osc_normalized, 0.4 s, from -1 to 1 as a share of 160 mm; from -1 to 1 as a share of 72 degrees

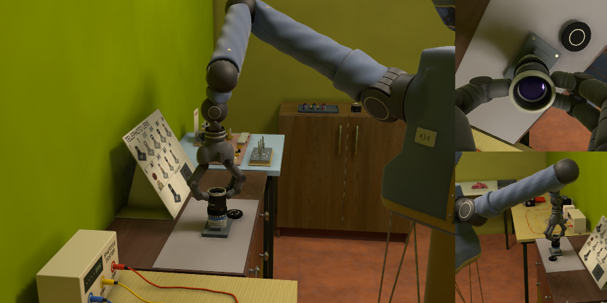R 558 -457 102, -1 0 -100, -97 23 1, 45, tips 0 -35 158, 15 33 160, -15 33 160. Base. Camera 1377 703 670, -57 -77 -29, -80 60 -1

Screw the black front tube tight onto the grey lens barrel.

[-0.002, -0.004, -0.001, 0.001, -0.002, -0.586, 0.60, 0.000, 0.000, 0.000, 0.000, -0.006, 0.000, 0.000, 0.000, 0.000, 0.000, 0.000, 0.000]
